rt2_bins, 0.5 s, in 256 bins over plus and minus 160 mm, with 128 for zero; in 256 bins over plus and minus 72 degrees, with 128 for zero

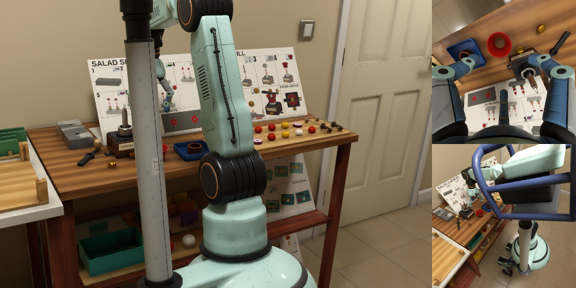R 457 -13 178, 1 -1 -100, 80 61 0, 93, tips 0 -54 146, 47 27 147, -47 27 147. Base. Camera -824 517 600, 80 -48 -37, -50 -86 4

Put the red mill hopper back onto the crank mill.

0 116 121 55 128 127 117 87 128 128 128 128 129 128 128 128 128 128 128 128
